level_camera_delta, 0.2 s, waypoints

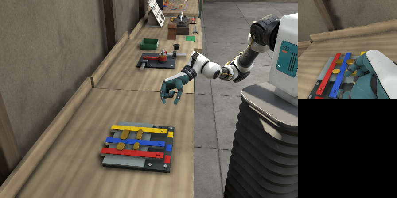R 77 556 946, -14 58 -81, -99 0 17, 17, tips 15 24 124, 15 69 125, 6 43 74, -10 40 66, -22 39 59. Base. Camera 723, -1 50 87, 100 1 0

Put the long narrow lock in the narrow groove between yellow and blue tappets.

done
